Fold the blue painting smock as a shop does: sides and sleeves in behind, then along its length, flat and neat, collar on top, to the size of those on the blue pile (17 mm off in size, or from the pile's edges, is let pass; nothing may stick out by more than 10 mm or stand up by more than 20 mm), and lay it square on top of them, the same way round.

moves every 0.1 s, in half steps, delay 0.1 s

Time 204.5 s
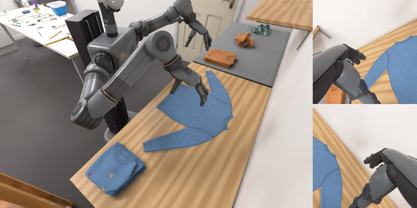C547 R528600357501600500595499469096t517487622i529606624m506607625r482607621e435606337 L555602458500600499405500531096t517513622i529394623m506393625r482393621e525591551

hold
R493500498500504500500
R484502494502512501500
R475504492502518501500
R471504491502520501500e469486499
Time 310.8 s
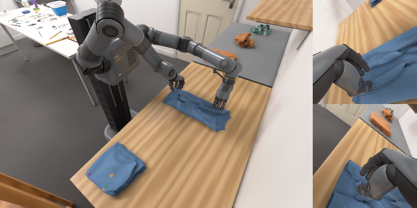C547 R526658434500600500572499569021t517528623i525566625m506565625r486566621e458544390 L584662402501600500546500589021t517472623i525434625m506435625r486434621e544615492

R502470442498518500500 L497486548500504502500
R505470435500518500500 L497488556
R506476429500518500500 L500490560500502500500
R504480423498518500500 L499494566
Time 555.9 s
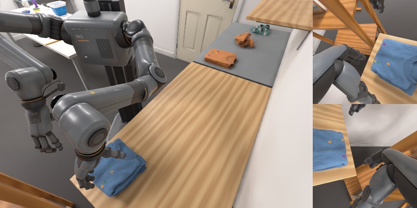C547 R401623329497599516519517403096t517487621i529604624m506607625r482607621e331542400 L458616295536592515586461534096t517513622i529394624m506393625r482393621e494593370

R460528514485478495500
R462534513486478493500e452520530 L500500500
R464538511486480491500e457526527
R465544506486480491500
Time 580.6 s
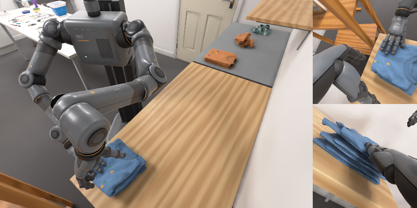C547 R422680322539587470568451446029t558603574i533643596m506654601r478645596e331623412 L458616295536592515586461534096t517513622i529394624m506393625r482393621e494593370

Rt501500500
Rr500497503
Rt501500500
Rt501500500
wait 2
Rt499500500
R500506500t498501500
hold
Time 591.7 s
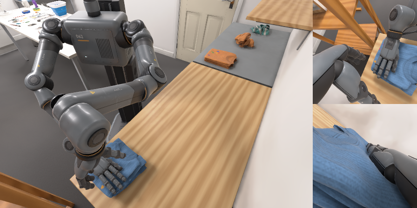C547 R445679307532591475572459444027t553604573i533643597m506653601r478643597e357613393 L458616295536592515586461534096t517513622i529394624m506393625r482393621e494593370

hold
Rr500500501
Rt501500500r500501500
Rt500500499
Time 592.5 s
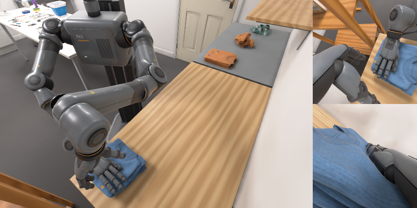C547 R445679307532591475572459444027t553604574i533643597m506653601r478644597e357613393 L458616295536592515586461534096t517513622i529394624m506393625r482393621e494593370

R500508500t498501500
Rm500500501
R498506500t500499500
hold
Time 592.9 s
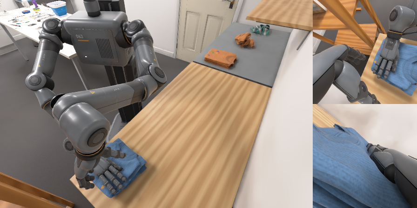C547 R445679307532591475572459444027t552605574i533643596m506653601r478645596e357613393 L458615295536592515586461534096t517513622i529394624m506393625r482393621e494593370

Rt500500501m500499501r500498502
Rt501500500
hold
hold
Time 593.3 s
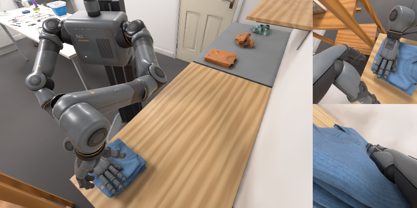C547 R445679307532591475572459444027t553604574i533643596m506653601r478644597e357613394 L458616295536592515586461534096t517513622i529394624m506393625r482393621e494593370

Rt499500500
Rt501500500
Rt501500500
hold
R498502500t499500500r500499501
R498492500t499500500
R498480499
R500474498t501500500
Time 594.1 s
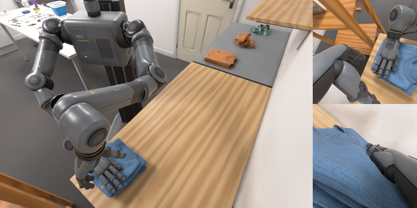C547 R445678307532591475572459444027t552605574i533643596m506653601r478644597e356613393 L458616295536592515586461534096t517513622i529394624m506393625r482393621e494593370

R500470500t503500500r500500501
R500470500t505499500r500501500
R500470500r500501499
R500470502t502499500
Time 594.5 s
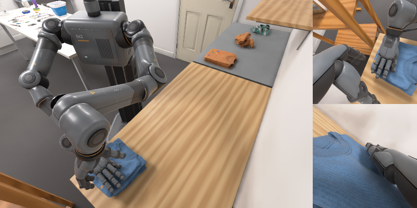C547 R445672307532591475572459443027t556604574i533642597m506653602r478644598e353608391 L458616295536592515586461534096t517513622i529394624m506393625r482393621e494593370

R497470503r500502498
R482480512r500502497
R464486523500502502500
R454488530502502501500
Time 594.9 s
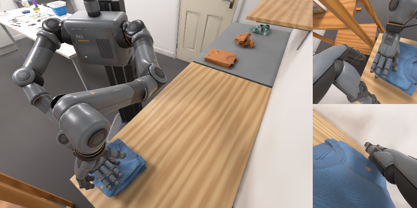C547 R443666308532591475572460443028t558603574i533642597m506653602r478644598e349605391 L458616295536592515586461534096t517513622i529394624m506393625r482393621e494593370

R448486533502502501500e442478514
R443486536503502503500e437474519
R439486537505502503500e436474524
R435486536505504503500e439472527
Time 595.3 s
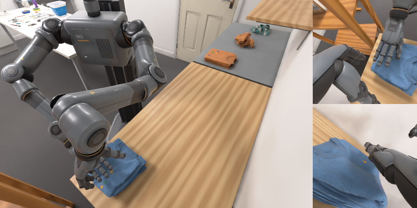C547 R431663315529592475571462441028t558603574i533642597m506653602r478642600e335601395 L458616295536592515586461534096t517513622i529394624m506393625r482393621e494593370

R428486534503504503500r500503497e438466531
R425486532503502503500e442464532
R425488528505504505500r500503496
R426488526506504507500r500502497
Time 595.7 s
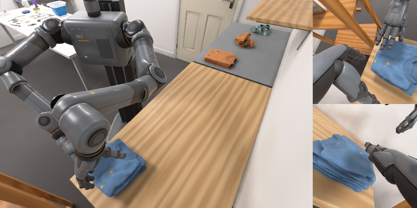C547 R416660323527594477571465439028t558603574i533642597m506653602r478644598e321595402 L458616295536592515586461534096t517513622i529394624m506393625r482393621e494593370

R428490524508506506500r500500499
R427490522508506506500r500499501
R431490521506506507500r500499501
R435492520506504507500
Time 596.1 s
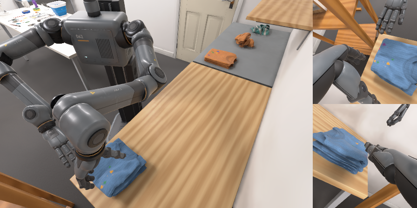C547 R397658329521596480569471434028t558603574i533642597m506653602r478644597e310583411 L458616295536592515586461534096t517513622i529394624m506393625r482393621e494593370

R440494516505504505500
R447494513505504505500
R458496512505504505500
R477498506
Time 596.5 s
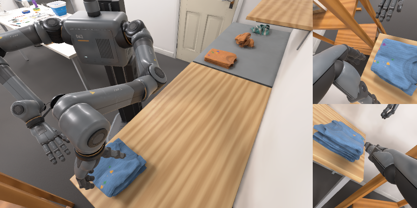C547 R384656332516597483568476430028t558603574i533642597m506653602r478644597e306575416 L458616295536592515586461534096t517513622i529394624m506393625r482393621e494593370

hold
R500500500
hold
hold
hold
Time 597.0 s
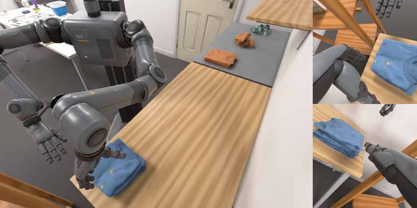C547 R383656333516597484567477430028t558603574i533642597m506653602r478644597e306574416 L458616295536592515586461534096t517513622i529394624m506393625r482393621e494593370

hold
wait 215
R502492508500502500500 L509492512498498500500
R502482516502504501500 L518486524497494503500
R503476520502504501500 L525480535497492505500e552508518
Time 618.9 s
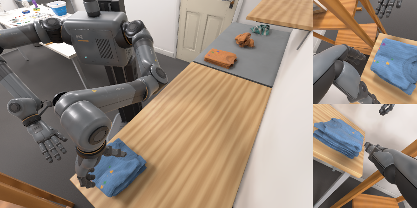C547 R383654335515598484566478428028t558603574i533642597m506653602r478644597e305572417 L460614297535593514585462536096t517513622i529394624m506393625r482393621e497595372

R503472522502504501500 L528476541499492504500e561496522
R504470526503504503500 L529476542499492504500e569488529
R502468526503506503500 L529476542498492507500e567488531
R503468528503506503500 L532476546498492507500e566486536
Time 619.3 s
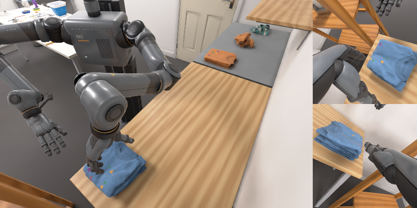C547 R383649339513598485565480426028t558603574i533642597m506653602r478644597e304568419 L465610305531594514584466542096t517513622i529394624m506393625r482393621e508594376

R503468528503506503500 L534474547498490507500e563486538
R505466528503506503500e500464516 L534472547498490507500e553492539
R505468528504506501500 L531474544498490507500
R502470524504506501500 L528476541499492506500
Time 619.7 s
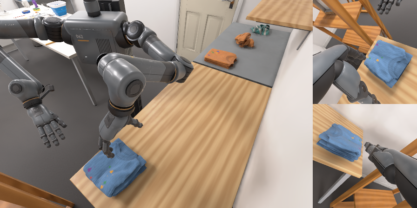C547 R384641345510599487561483423028t558603574i533642597m506653602r478644597e303561423 L472604316525596513583471548096t517513622i529394624m506393625r482393621e522592385

R501474522503504503500 L528478539499492506500
R501476520503504503500 L524480533499492504500
R502480516502504501500 L519484528499494502500
R502488510 L512490516
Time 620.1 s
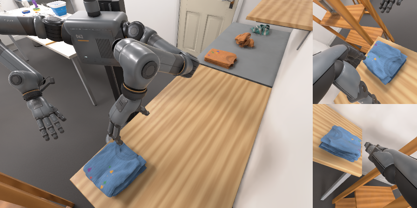C547 R384636350508599488558486420028t558603574i533642597m506653602r478644597e303556427 L478599324521597513581475554096t517513622i529394624m506393625r482393621e530591392

hold
L500500498
hold
hold
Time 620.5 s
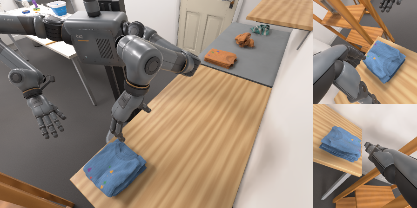C547 R384635351508599489558486420028t558603574i533642597m506653602r478644597e303555428 L479599325521597513581476554096t517513622i529394624m506393625r482393621e532591394

hold
hold
hold
hold
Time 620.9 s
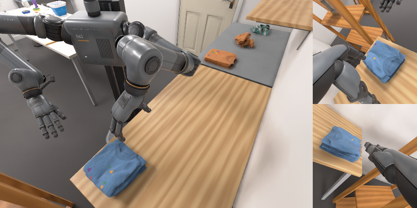C547 R384635351508599489558486420028t558603574i533642597m506653602r478644597e303555428 L479599325521597513581476554096t517513622i529394624m506393625r482393621e532591394

hold
hold
hold
hold
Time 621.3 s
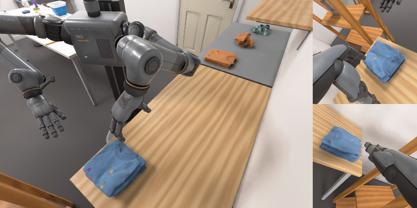C547 R384635351508599489558486420028t558603574i533642597m506653602r478644597e303555428 L479599325521597513581476554096t517513622i529394624m506393625r482393621e532591394

hold
hold
hold
R500500500
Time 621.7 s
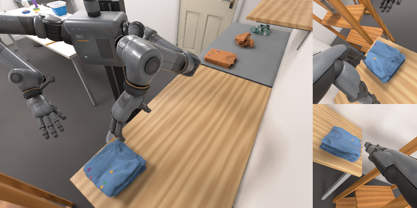C547 R384635351508599489558486420028t558603574i533642597m506653602r478644597e303555428 L479599325521597513581476554096t517513622i529394624m506393625r482393621e532591394

hold
hold
hold
hold
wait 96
done
